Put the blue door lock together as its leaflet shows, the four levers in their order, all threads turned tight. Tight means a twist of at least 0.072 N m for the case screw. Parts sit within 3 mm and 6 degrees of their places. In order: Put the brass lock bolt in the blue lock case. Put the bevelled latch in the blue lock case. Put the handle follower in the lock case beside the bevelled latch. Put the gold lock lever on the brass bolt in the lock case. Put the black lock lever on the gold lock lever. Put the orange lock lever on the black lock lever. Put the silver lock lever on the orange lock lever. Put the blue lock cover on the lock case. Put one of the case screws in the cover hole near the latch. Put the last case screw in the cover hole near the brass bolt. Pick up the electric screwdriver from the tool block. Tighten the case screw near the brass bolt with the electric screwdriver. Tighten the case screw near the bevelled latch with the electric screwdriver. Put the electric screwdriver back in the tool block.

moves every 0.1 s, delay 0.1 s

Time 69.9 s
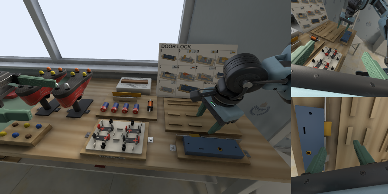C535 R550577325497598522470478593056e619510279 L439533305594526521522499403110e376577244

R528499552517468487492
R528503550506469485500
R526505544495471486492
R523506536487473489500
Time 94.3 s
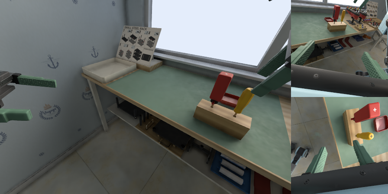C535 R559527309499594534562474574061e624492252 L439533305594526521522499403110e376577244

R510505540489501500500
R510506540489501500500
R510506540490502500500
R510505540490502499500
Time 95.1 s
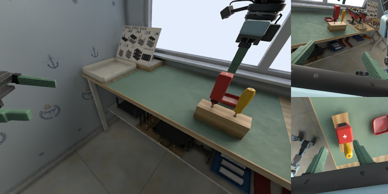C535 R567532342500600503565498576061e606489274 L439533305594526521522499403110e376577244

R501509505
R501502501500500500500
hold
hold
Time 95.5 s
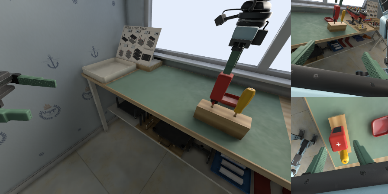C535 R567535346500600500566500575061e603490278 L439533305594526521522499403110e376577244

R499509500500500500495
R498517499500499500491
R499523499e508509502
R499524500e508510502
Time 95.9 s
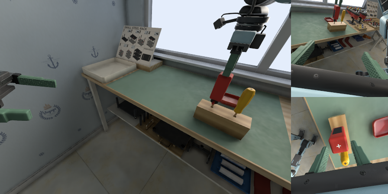C535 R567539345500600499565500576052e604491278 L439533305594526521522499403110e376577244

R500524500
R500523500500500499500
R500520500
R500517500
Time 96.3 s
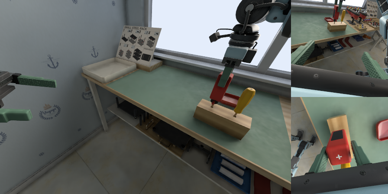C535 R567549345501600500565500576052e607494279 L439533305594526521522499403110e376577244

R500510500
hold
hold
R500500500501500500460
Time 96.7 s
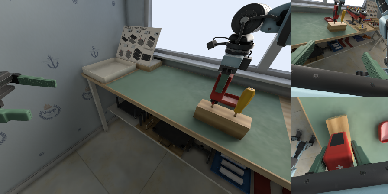C535 R567554345501600500565500576052e607496280 L439533305594526521522499403110e376577244

R500500500501500500460
R500500500500500500460
R500500500499500500490
R500500500500500500490
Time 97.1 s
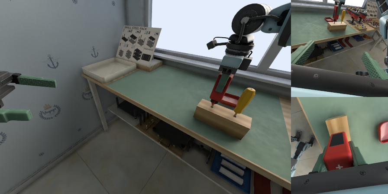C535 R567554345501600500565499576042e608496280 L439533305594526521522499403110e376577244

R500500499500500500490
hold
hold
hold
hold
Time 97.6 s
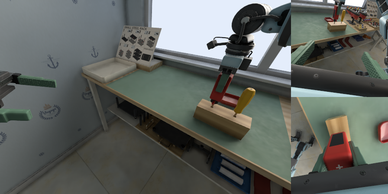C535 R567554345501600500565499576042e608496280 L439533305594526521522499403110e376577244

R500488500
R500475500
R499465500
R499461498501500500500
R499458494506500500500
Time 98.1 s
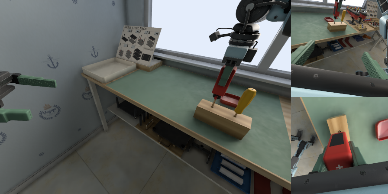C535 R567545345501600500565499576042e606493279 L439533305594526521522499403110e376577244

R498458488511500500500e510489479
R498463478514500500500
R498470469515500500500
R496480458513500500500
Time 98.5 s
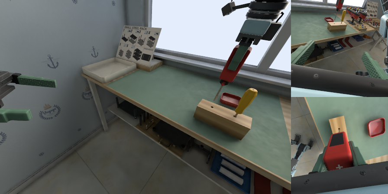C535 R566529340501599514565489575042e609488270 L439533305594526521522499403110e376577244

R495490449509500500500
R495496444506500500500
R495499442505500500500
R495499443505500500500
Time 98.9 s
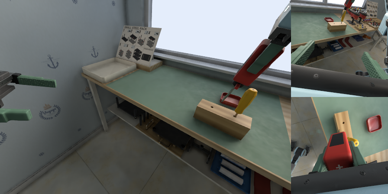C535 R565523319501595530565477572042e621490255 L439532305594526521522499403110e376577244

R496499446504500500500e518515479
R496499457503500500500e513512485
R498499471502500500500e508507489
R498499485
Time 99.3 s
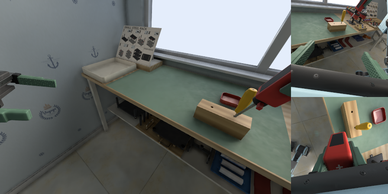C535 R563523297501593537565471570042e628495245 L439532305594526521522499403110e376577244

hold
hold
hold
hold
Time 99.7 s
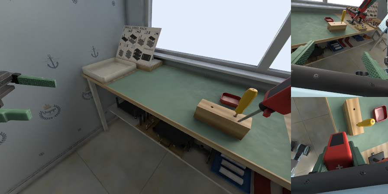C535 R562523294501593537565471570042e629496243 L439532305594526521522499403110e376577244

B499498498
B498496496
B497493492
B496490489
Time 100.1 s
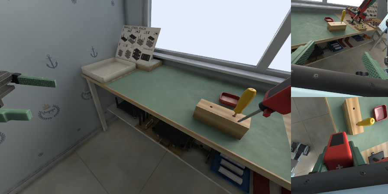C535 R562523294502593537565471570042e629495243 L439532305594526521522499403110e376577244

B494487486
B493484483
R501499499 B491482480
B490479477
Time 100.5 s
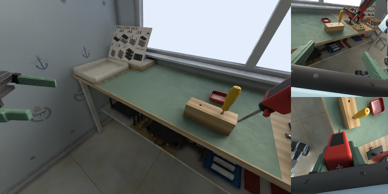C535 R562523294502593537565471570042e629496243 L439532305594526521522499403110e376577244

B489477474
B488474471
B487472469
B486470467
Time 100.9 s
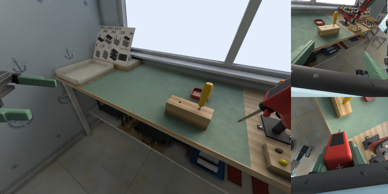C535 R563523294502593537565471570042e629496243 L439532305594526521522499403110e376577244

B485469465
B484467463
B484466462
B483464460
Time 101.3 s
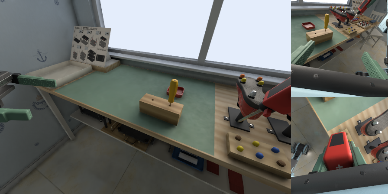C535 R563523294501593537565471570042e629496243 L439532305594526521522499403110e376577244

B482463459
B482462458
B481461457
B481461456
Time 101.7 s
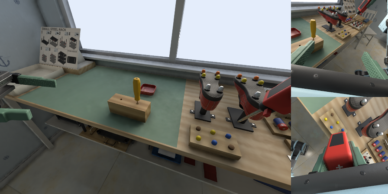C535 R563523294501593537565471570042e629496243 L439532305594526521522499403110e376577244

B481461456
B481461456
B481461456
B481461457
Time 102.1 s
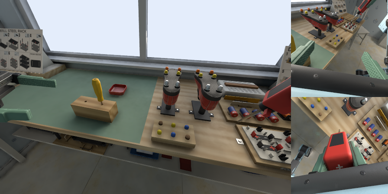C535 R563523294501593537565471570042e629496243 L439532305594526521522499403110e376577244

B481462457
B482463458
B483463459
B483464461
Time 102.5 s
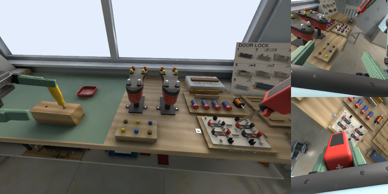C535 R563523294501593537565471570042e629496243 L439532305594526521522499403110e376577244

B484466463
B485468464
B485470466
B486472468
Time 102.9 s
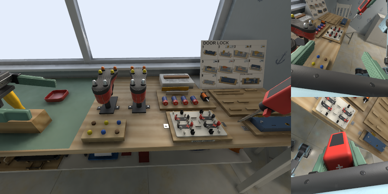C535 R563523294501593537565471570042e629496244 L439532305594526521522499403110e376577244

B488474471
B489476473
B490478476
B491480479
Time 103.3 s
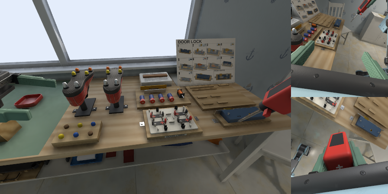C535 R563523294501593537565471570042e629496243 L439532305594526521522499403110e375577244

B492483482
B494486484
B495489487
B496492491
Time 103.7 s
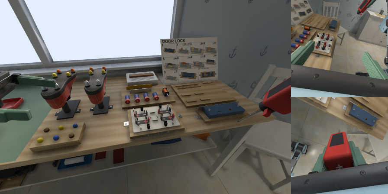C535 R563523294501593537565471570042e629496244 L439532305594526521522499403110e375577244

B497495495
B499498497
hold
hold
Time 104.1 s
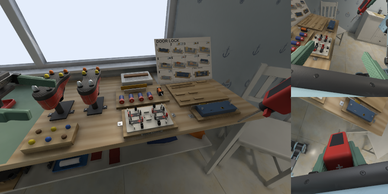C535 R563523294501593537565471570042e629496244 L439532305594526521522499403110e375577244

hold
hold
hold
hold
R500502510498500500500
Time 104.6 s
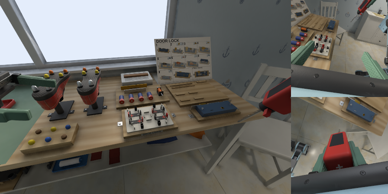C535 R563523294501593537565471570042e629496243 L439532305594526521522499403110e376577244

R500505522496500500500
R500508534494500500500
R500509542493500500500
R500511547492500500500
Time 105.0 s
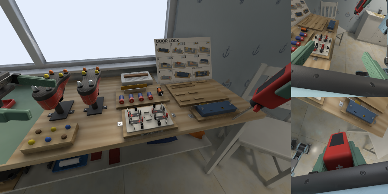C535 R562525302501595532565475572042e626494248 L439532305594526521522499403110e376577244

R499511548492500500500
R499511547492500500500
R500511547492500501500
R500511548491500501500
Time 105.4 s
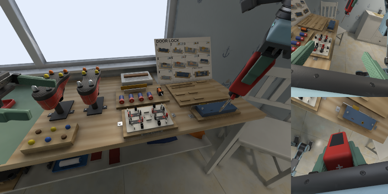C535 R562530322501598519565485574042e617489260 L439532305594526521522499403110e376577244

R499510548491500500500
R499510546492500500500
R499510543493500500500
R500512530495500500500e479511527
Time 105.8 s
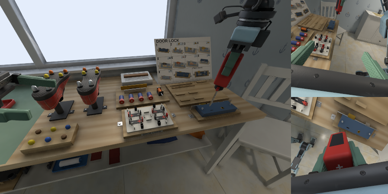C535 R562535343500600505565496576042e604488275 L439532305594526521522499403110e376577244

R499514516
R500509505
hold
hold
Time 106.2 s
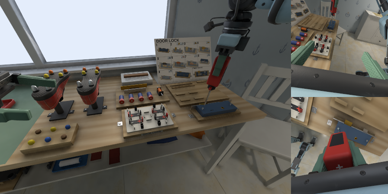C535 R562541351500600500565499576042e598492283 L439532305594526521522499403110e376577243

hold
R498499499499500500500
R496499498
hold
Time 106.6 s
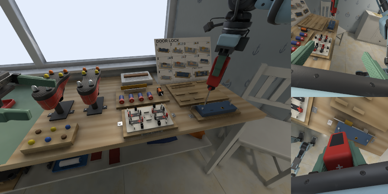C535 R562541351500600500565500576042e598492283 L439532305594526521522499403110e376577244

hold
R500498499
hold
hold
hold
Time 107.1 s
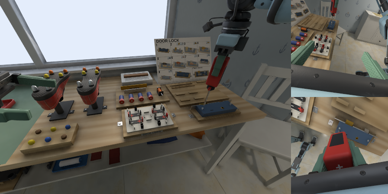C535 R561541351500600500565500576042e598491283 L439532305594526521522499403110e376577244

R500502500
R500506500
R500508500
R500508500
R500507500
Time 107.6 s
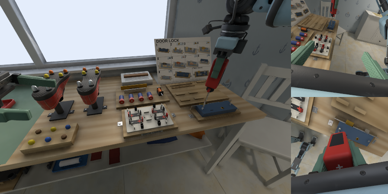C535 R561543351500600500565500576042e599492284 L439532305594526521522499403110e376577244

R500506500
R500506499
R500507500500501501500
hold
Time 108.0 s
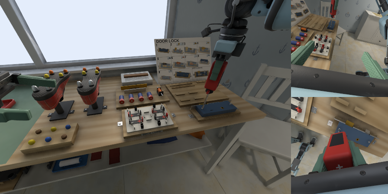C535 R561545351501600501565499576042e599492284 L439532305594526521522499403110e376577244

R500506500
hold
hold
hold
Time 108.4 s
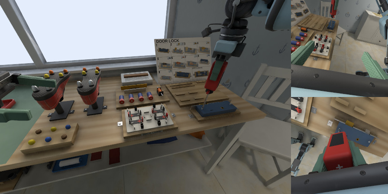C535 R561545351501600501566499575042e599492284 L439532305594526521522499403110e376577244

hold
hold
hold
hold
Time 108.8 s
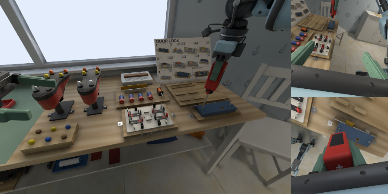C535 R561545351501600501566499575042e599492284 L439532305594526521522499403110e376577244

R500506501
R500506501499501501500
hold
hold
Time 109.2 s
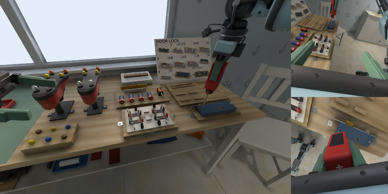C535 R561545351501600501566499575042e599492284 L439532305594526521522499403110e376577244

hold
R500506500
hold
hold
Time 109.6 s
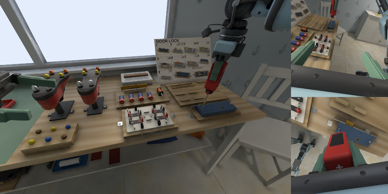C535 R561545351501600501567499575042e599492284 L439532305594526521522499403110e376577244

hold
R500506500
R500506500499501501500
hold
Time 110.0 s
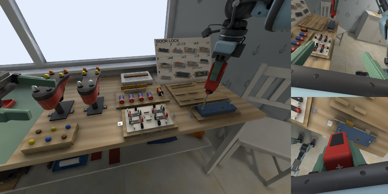C535 R561545351501600501567499575042e599492284 L439532305594526521522499403110e376577244

hold
R500506500
hold
hold
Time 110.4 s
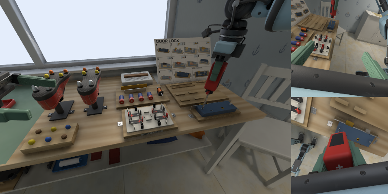C535 R561545351500600501567499574042e599492284 L439532305594526521522499403110e376577244

R500506500
hold
R500506500
R500507500499501501500
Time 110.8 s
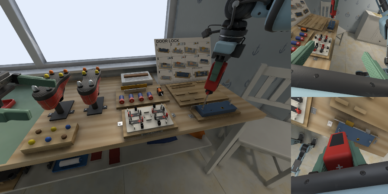C535 R561546351500600501567499574042e599492284 L439532305594526521522499403110e376577244

hold
R500506500
hold
hold
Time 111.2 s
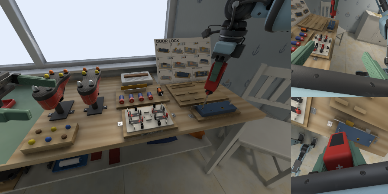C535 R561546351500600501568499574042e599493284 L439532305594526521522499403110e376577244

hold
hold
R500506500
hold
